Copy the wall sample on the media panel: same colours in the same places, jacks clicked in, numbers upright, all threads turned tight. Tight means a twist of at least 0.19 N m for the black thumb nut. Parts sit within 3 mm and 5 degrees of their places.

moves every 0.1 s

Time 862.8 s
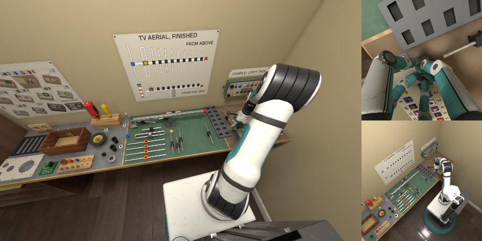C550 R602673377500600500591500540026t500471643i506486644m514497636r495519646l483496645e563545310

Rt500503501i500508498m500511506r499491496l505499497
Rt500498503i512505502m507521509r491502500l493496500
Rt500498503i516503503m510525510r489505501l490495501
R502500499500499500500t500498502i519503503m511529511r488505501l489495502
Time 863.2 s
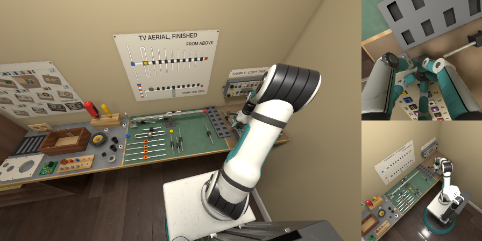C550 R602673377500600500592500540031t500472645i513488645m518508641r489521646l478493645e563545310

R502498499500496500500i515503502m505520507r491504501l493497502
R500497499500494500500i508502501m499507502r496502501l497499501
R499498499500494500500i502501500m496500500r498501501
R500499499500494500500r500500501l501500500
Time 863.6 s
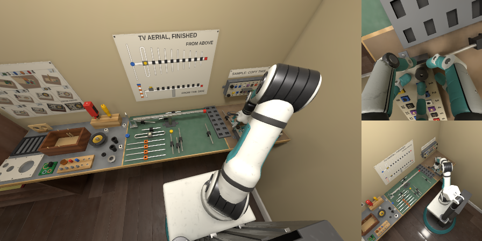C550 R602673377500600499589500546046t500471646i526491647m522526647r482524646l472491647e563545309

R500499499500494500500m497498499r501500500
R500499499500494500500i501500500
R500499499501494500500
R500499499501493500500m499500500
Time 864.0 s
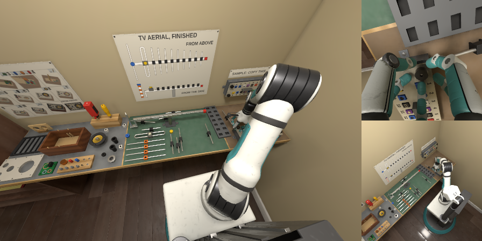C550 R602673377500600500584500555043t500471646i526491646m519524646r483524647l473491647e563545309

R500499499500493500500m499500500
R500499499500494500500m499500500
R500500499500494500500m499501500
R500499499500494500500t500503500i497502500m497498500r502497500l504501500
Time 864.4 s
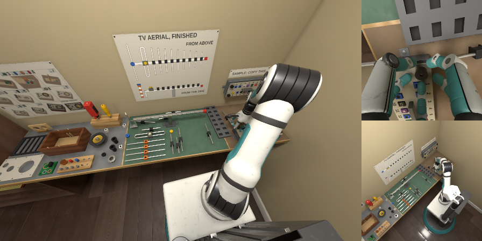C550 R602673377500600500578500563043t500471646i527491646m518524646r483524647l473491647e563545309

R500499499500494500500t500504500i496502500m497497500r503496500l504502500
R499500499500494500500t500504500m497496500
R499501499500494500500t500501500m499498499r501498499l502501499
R500501499500494500500t500505498i493502497m496494497r505494497l508502497
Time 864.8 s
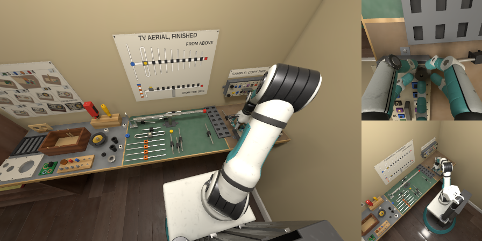C550 R602673377500600500572500569035t500475646i523492646m515521647r485520647l476493647e563545309

R500500499500494500500t500501500i499500500m499499500r501499500l501500500
R500500499500493500500t500504501i497501501m498497501r502498501l503501501
R500499499500494500500i498501501r501499501l502501501
R500499499500507500500t500504501i497501501m498497501r502497501l504501501
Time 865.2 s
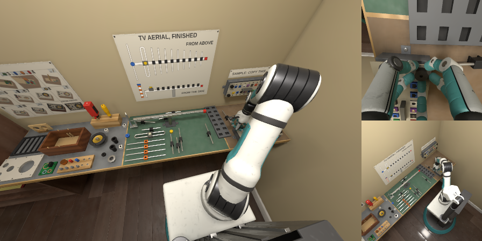C550 R602674377500600500565500576029t500477647i521493646m513518646r487518646l479493646e563545310

R500500499500527500500t500499500i496501500m497496500r503496500l505502500
R500500499500541500500t500502499i499500499m499499499r501499499l502501499
R499501499500545500500t500507496i491503495m495493495r505493495l510502495
R499501499501545500500t500514493i484506490m491487490r509486490l517503489
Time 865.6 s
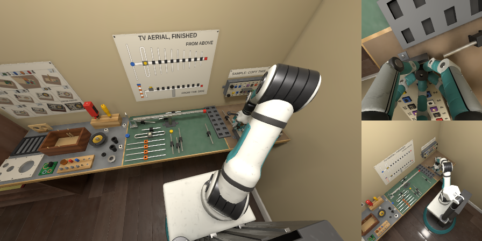C550 R602674377500600499591500542024t500479647i518493647m511516646r490517647l481496647e563546310

R499501499501545500500t500515493i481508488m489485489r511482488l521504488
R499500499500545500500t500512493m488487489r509482488l520501488
R499500499500545500500i484512489m485488490r506482489l520498489
R500500500500533500500i485514489m483490490r504481490l519495490
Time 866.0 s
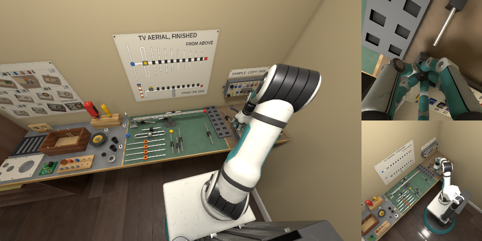C550 R602674377500600500595500469019t500483645i515490645m514511644r495517645l483502644e563546310

R500499499500516500500t500511494m482491490r503480490l520492491
Ri485516489m481491490r502480490l520491490
hold
Ri485516489m480492490r502480490l521490490
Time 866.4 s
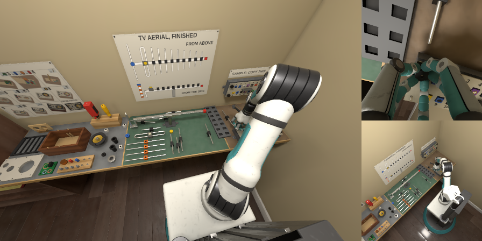C550 R602674377500600500590500456019t500483645i515491645m514511645r494517645l483502645e563546310

R499500499500514500500
R499500499500535500500m480493489r502481490l521489489
R499500499500541500500
R499500499500525500500t501513493m478495489r501481490l522487489
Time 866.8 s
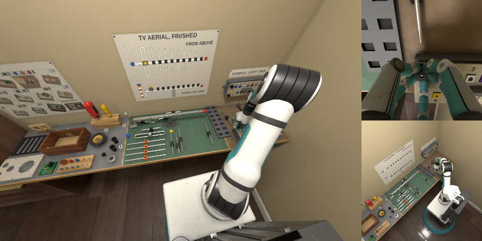C550 R602674377500600500568500427019t500483645i514493645m515510644r494518645l483495645e563546310

R499500498500509500500t501511494i486513490m477496490r501478490l521497489
Rt501511494i487514490r499477490
Rt501511494i488514490
Rt501506497i492508495m487495494r503487494l513500494
Rt500501499i499502499m497500499r500497499l503500499
R499499497t500499500i501500500m500501500r499500500l500499500
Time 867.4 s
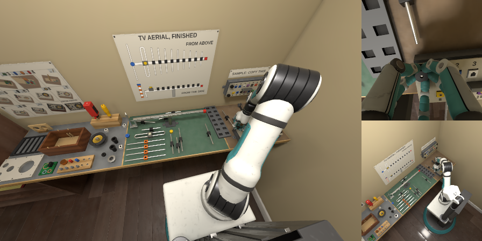C550 R602674377499600500563501422020t500484645i514492645m516509644r496519645l482496646e563546310

Rr498500500l499499500
Rt500499500i501501500m499502500r498500500
Rr498500500l499499500
Rt500496500i504500500m500504500r497503500l496498500
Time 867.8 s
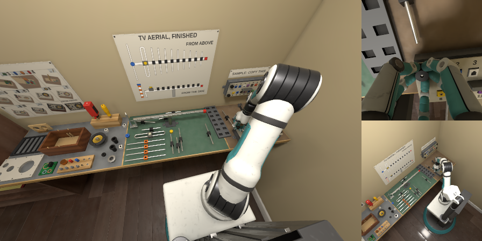C550 R602674377500600500562500421024t500481645i516491645m517511645r494520645l481495646e563546309

Rt500490500i511499500m502510500r491506500l492497500
Rt500490501i513500500m503512501r491504501l493497501
Ri512500501m501510501r492502501
Rt500498501i505500502m499505502
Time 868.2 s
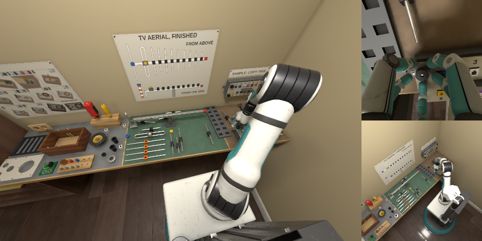C550 R602674377500600500562500421040t500471646i529491646m518521645r485523646l474492646e563545309

Ri500500501m499504502r496500501l499499500
Rm499503502r498500501l499499500
hold
Rm500504501
R500499499m501504501
R500496499
R500488499
